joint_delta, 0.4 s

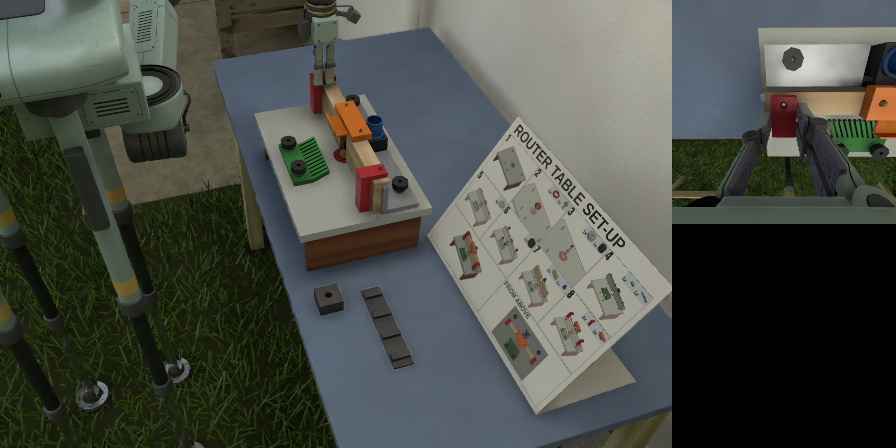R joints -84 112 71 112 63 99 -32, 606 160 235, -1 1 -100, -1 -100 -1, 30. Torso joints 612. Base. Camera 249 -1058 1030, 22 67 -71, 95 -30 1

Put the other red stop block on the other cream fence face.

R499494507508507493498490 B500500500
